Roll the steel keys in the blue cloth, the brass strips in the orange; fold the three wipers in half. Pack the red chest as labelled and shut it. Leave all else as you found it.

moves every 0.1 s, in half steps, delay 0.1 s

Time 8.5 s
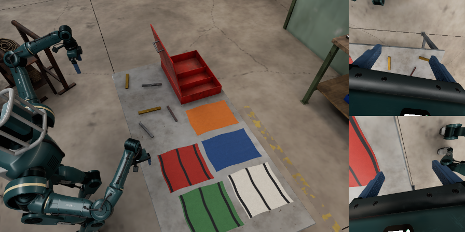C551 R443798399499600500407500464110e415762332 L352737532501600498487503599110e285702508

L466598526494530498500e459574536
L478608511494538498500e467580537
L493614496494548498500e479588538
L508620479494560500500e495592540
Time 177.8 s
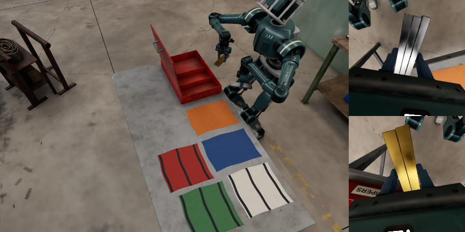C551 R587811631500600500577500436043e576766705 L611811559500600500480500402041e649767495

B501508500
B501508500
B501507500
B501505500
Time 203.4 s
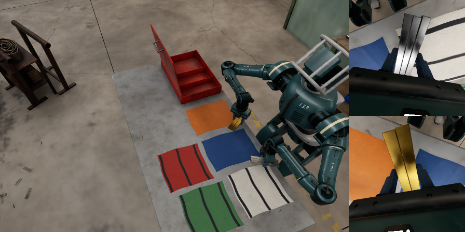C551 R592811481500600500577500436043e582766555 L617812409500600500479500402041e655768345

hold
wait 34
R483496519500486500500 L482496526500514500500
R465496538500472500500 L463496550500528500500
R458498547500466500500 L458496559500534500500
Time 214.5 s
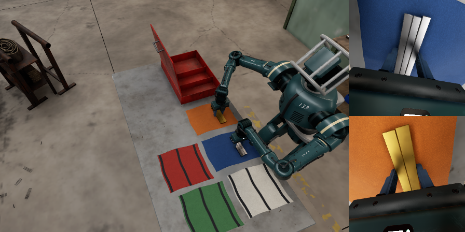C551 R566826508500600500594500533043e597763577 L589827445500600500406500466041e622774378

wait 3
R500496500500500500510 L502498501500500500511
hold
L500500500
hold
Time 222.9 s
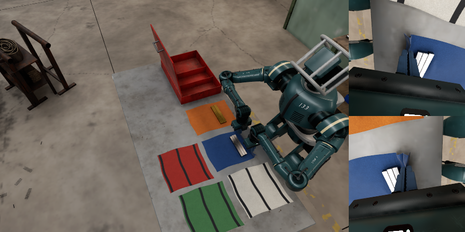C551 R593819465509599504594490533002e577772537 L604819432509600503406510467002e632771363

R485494495505502487500 L485494495503500486500
R485496495505502487500 L485496495503500486500
R484496497505500487500 L483496494505500487500
R485498495505500487500 L483498494507500486500
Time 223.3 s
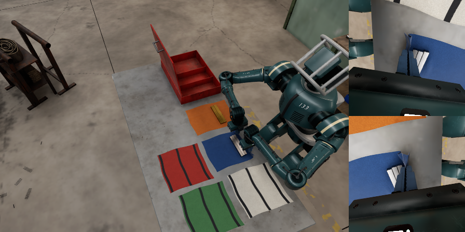C551 R589817464520598507592479532002e576771535 L601817431519598506408521467002e631771365

R485498495505500487500 L487498495507500487500
R491498497 L492500497503500492500
R496500499501500498500
L500500500
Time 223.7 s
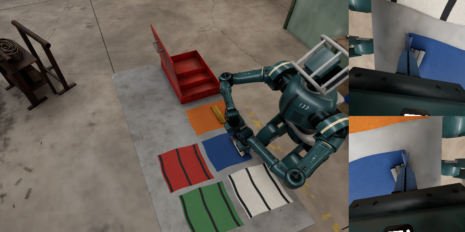C551 R587817463526596509591473532002e576771533 L599817430526596509409527468002e630771366

hold
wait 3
R499502502
hold
hold
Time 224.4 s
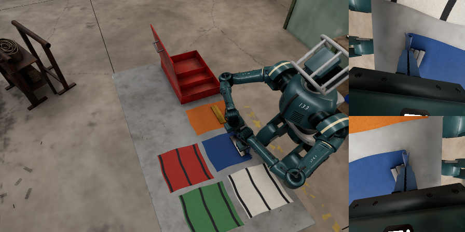C551 R587817463526596509591473532002e576771533 L599817430525596509409527468002e630771366

hold
R496502499503500492500 L496502499503500492500
R492502497505500485500 L491502497505500485500
R491502497507500481500e496494482 L489504496507500481500
R491504497507500481500e495488483 L491504497506500483500
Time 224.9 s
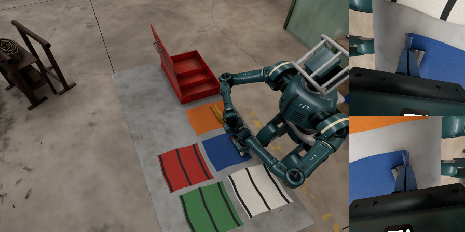C551 R586818462535593512588463531002e575771531 L597818429534593512412537469002e629772367

R491504497506500483500e496490482 L491504497506500483500
R491504497505500485500e496492482 L491504497506500483500
R491504497505500485500 L491504497504500482500e486494514
R491504497506500483500 L491504497504502482500e484486515
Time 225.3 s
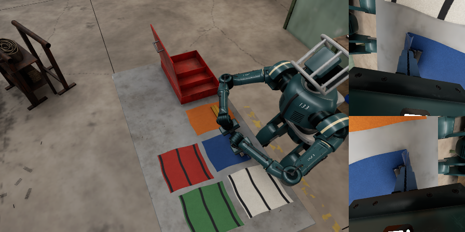C551 R584819462545588516583453529002e575770527 L596818429545588516417548471002e626772371

R491506497506500483500 L491504497506500483500e486492516
R490506499506500483500e498496476 L491508497505500485500e490498517
R492508499506500483500e499492474 L491508495505500485500e485496518
R492506497505500485500e499494474 L492506497505500485500e487496519
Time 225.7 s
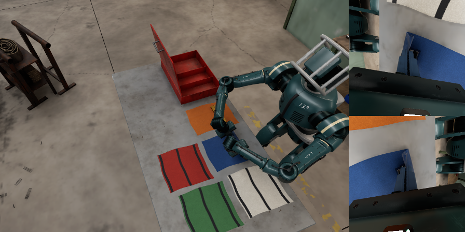C551 R582820461556580519576441527002e574770521 L593820428556581520424559473002e623771375

R496504499503500491500 L496504499503500491500e492498512
hold
hold
hold
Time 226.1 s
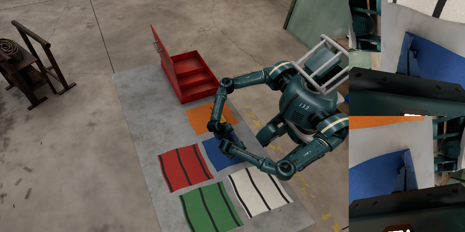C551 R581820461561577521572436525002e574770519 L593820428560577521427564475002e622770376

R502498501500500500508 L503498499500500500510
R504496501500500500516e497488501 L504496499500500500516e497490497
R504494501e496484501 L504494501
R504494501500500500511e497484503 L506494502501500498514
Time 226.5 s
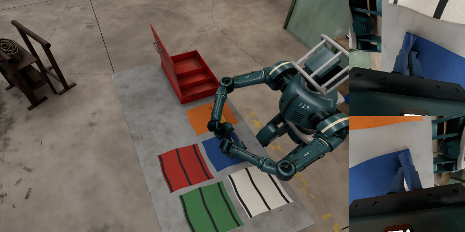C551 R582820461561577521572436526018e574768520 L593819428560577521427564475018e622769375

R506496502e497488503 L506494502
R506496502e499494504 L506496502500500500500
hold
R500498500
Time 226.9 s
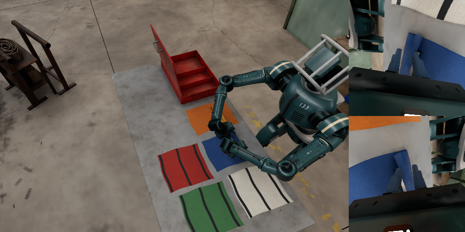C551 R583819461561577521572436525025e574766521 L594819428561577521428564475026e623769375

L500500500
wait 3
R504494501498500506500 L501494503498500506500
R508488501495500513500 L504488506495500513500
R510488501495500515500 L508488507495500515500
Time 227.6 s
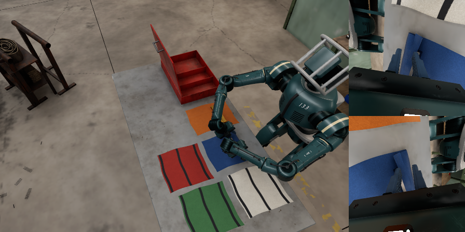C551 R583818462558579520574438526025e573765523 L595818429558579520426562474026e623767373

R510494501495500515500 L509494505495500515500
R511500504494500517500 L511500506494500517500
R513502505494500517500 L515502505494500517500
R515504505494500517500 L517504506494500517500
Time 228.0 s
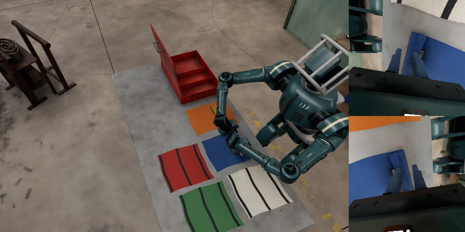C551 R586817462548586517581450529025e573763528 L597817430548586517418550472026e625766369

R517504506493500519500 L517504506493500519500
R513506505493500519500 L513504505493500519500
R509506503494500517500 L509506503494500517500
R506508502497500509500 L504510501497500509500
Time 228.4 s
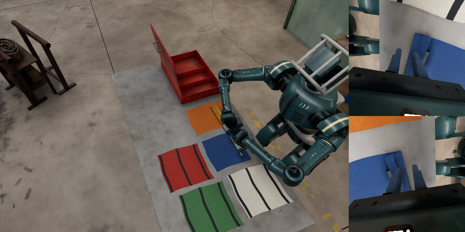C551 R589818463533594512588465531025e574762532 L600818431533594511412535469026e628765366

R502510501 L502510501
R500512500 L502512501
R500512500 L502512501
R502510501 L500508500
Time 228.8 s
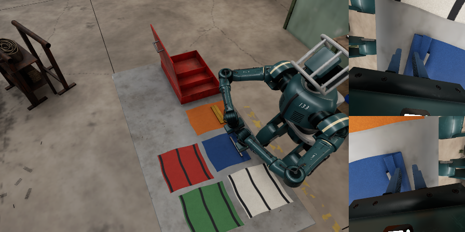C551 R589820463532594511589466531025e574763532 L601820431532594511411534469026e628766366

R500506500 L498506499
R500504500
R500506500 L498504499
hold
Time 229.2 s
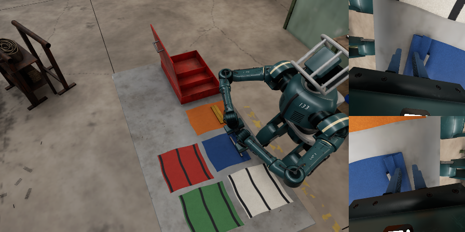C551 R589821463532594511589466531025e574763533 L601821431532594511411534469026e628766366

hold
hold
R494504498 L494500498
R489504496 L489500496
R485506495 L485500495
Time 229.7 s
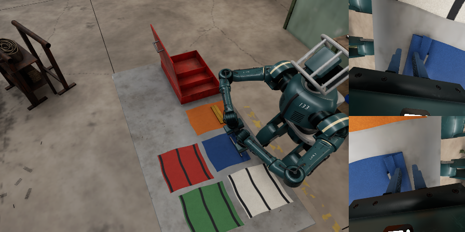C551 R588821463532594511589466531025e574763532 L599821431533594511411534469026e628766366

R484506497 L485500495
R486506497 L487500495
R487506495 L487500495
R487506495 L487502495
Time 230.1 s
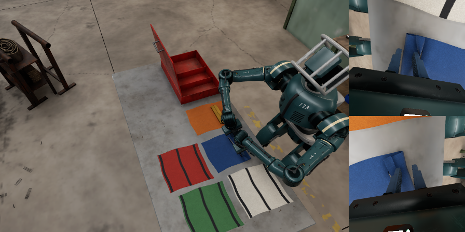C551 R585821462532594511589466531025e574763531 L597821430533594511411534469026e627766367

R486506497 L489502496
R486506497 L489500496
R486506497 L487500495
R486506497 L487502495
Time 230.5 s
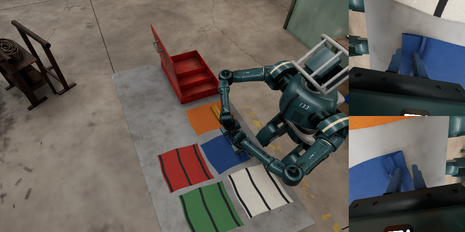C551 R583821461533594511589466531025e573763530 L594821429533594511411534469026e626766368

R488506498 L489502496
R488508498 L491504497
R488508498 L491504497
L492504497
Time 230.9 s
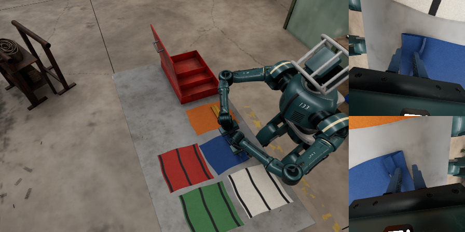C551 R581821460532594511589466531025e573763529 L592821428533594511411534469026e626766369

hold
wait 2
R503508503 L502504501
R509508505e499498502 L504504501
R514508507e500496506 L506504502e501494496
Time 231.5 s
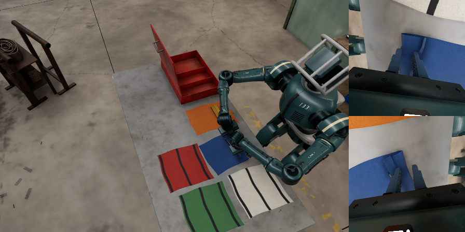C551 R581821460532594511589466531025e573763529 L592821428532594511411534469026e626766369

R516508508 L508504503
R517508506 L508504503
R517508506 L508504503
R517508506 L508504503
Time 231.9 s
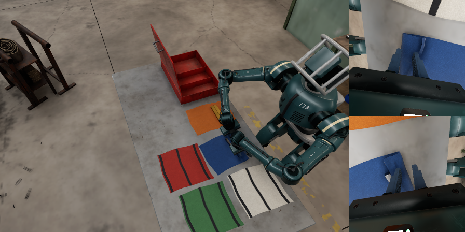C551 R584821461532594511589467531025e573762530 L593821429532594511411534469026e626765368

R516508508 L508504503
R516506508 L508504503
R516506508 L508504503
R517506506 L508504503
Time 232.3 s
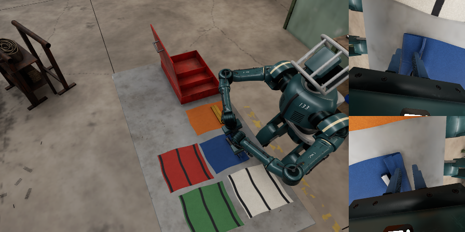C551 R587821463532594511589467531025e574763532 L594821429532594511411534469026e626765368

R517506506
L506504502
R505506504
hold
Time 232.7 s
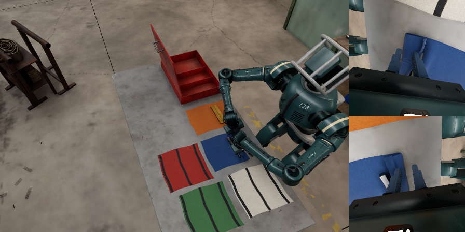C551 R589821463532594511589467531025e574763532 L595821429532594511411534469026e626765368

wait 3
R503504503 L503502499
R503502503 L503500499
hold
hold
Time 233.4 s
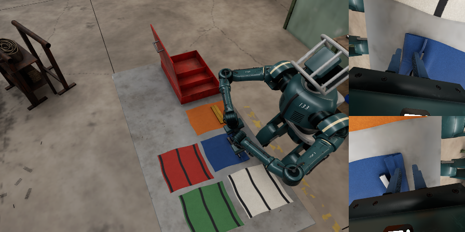C551 R589821463532594511589466531025e574763532 L595821429532594511411534469026e627765367

R500502500
R498502499 L498500499
R496502501
R494502500 L496500501
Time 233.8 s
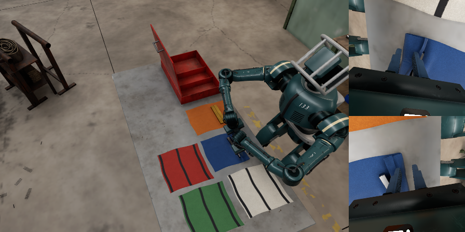C551 R589821463532594511589466531025e574763532 L595821429533594511411534469026e627765368

R492502497 L494500500
R491502497 L494500498
R489502496 L494502498
R487502495 L494502498
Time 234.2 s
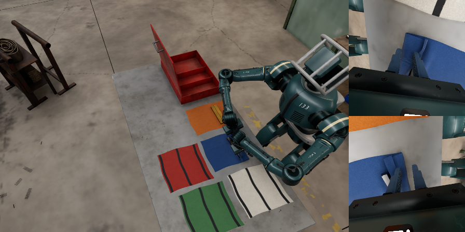C551 R587821463532594511589466531025e574763531 L594821429533594511411534469026e626765368

R485502495 L492500497
R485502495 L492500497
R484502497 L492502497
R482504496 L491502497
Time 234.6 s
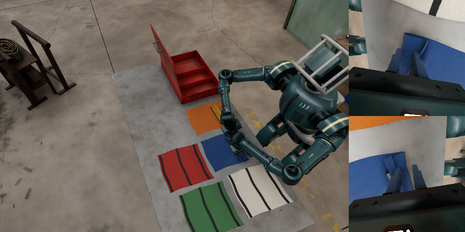C551 R584821462533594511589466531025e573763530 L592821428533594511411534469026e626765368

R481504493 L489500496
R479504493 L489500496
R480504495 L491502497
R488504498 L494502498
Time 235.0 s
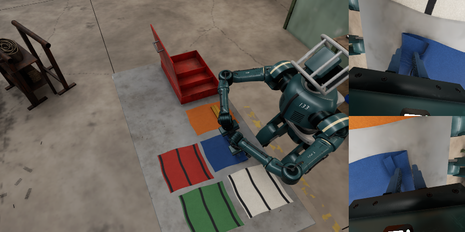C551 R580821460533594511589466531025e573763528 L590821428533594511411534469026e625765369

hold
hold
R496492501499500502500 L500490500499500502500
R496484501499500504500 L500480500499500504500
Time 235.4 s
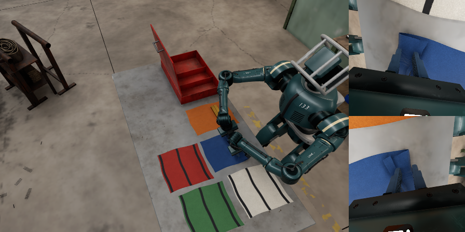C551 R579820460532594511589466531025e573762528 L590821428532594511411534469026e625764369

R496482501498500506500 L501478498498500506500
R492486499500500506500 L497484497498500506500
R479492493497500508500 L485494495497500509500
R466498488495500513500 L470500489495500513500
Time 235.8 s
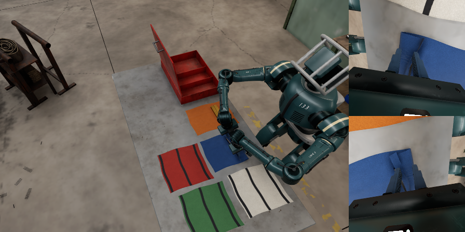C551 R577817459527596510590471532025e573760529 L588817427527596509409528468026e625762368

R447502481495500515500e496484486 L449502482495500515500
R430502475495500515500 L430502475495500515500
R417502470495500515500 L417502470495500515500
R411502468494500517503 L411502468495500515500e480484527
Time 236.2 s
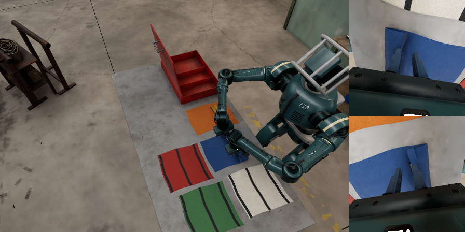C551 R565818455518598506593481532025e572758524 L577818423518598506407518468026e623761371

R413502471494500517500 L411502470494500517500
R418504473494500517500 L416502472494500517500
R432502476494500517500 L430502475494500517500
R447504481495500515500 L445504481495500515500
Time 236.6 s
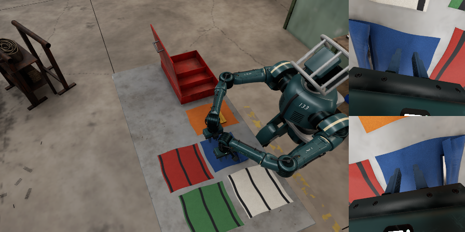C551 R546818449506600502594494533028e572758517 L558818416506600502406506467026e619759378

R462506487497500509500 L462508487499500510500
R476512491 L476512491
R485518495 L484518497499500502500
R492522497 L490520499
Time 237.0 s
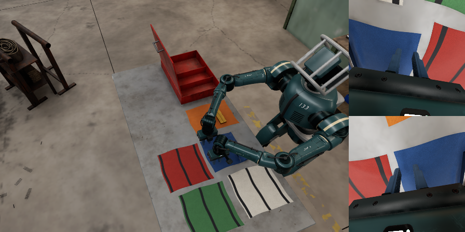C551 R539821446500600500594500533028e573759513 L550820413500600500406500467026e617760381

R496514499 L496514499
hold
hold
R500500500
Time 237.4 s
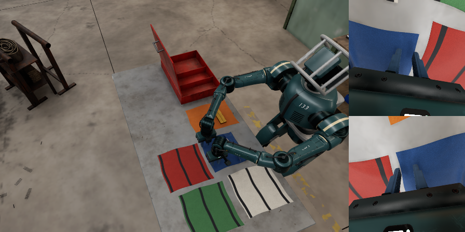C551 R538822446500600500594500533028e573760512 L550822413500600500406500467026e617761382

hold
R502508501 L500508500
R504516501 L500516500
R504518501e500500500 L500518500
R504514501 L500514500
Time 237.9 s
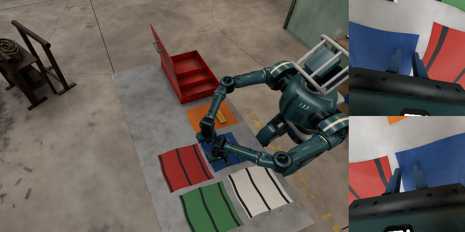C551 R539825446500600500594500533028e573761512 L550825413500600500406500467026e617762382

R502508501 L500510500
R502508501 L500508500
R500506500 L500506500
R500506500 L500504500
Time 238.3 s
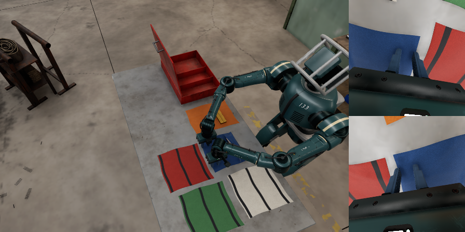C551 R539827446500600500594500533028e573761513 L550827413500600500406500467026e617763382

R500506500500500500497 L500504500
hold
L500504500
hold
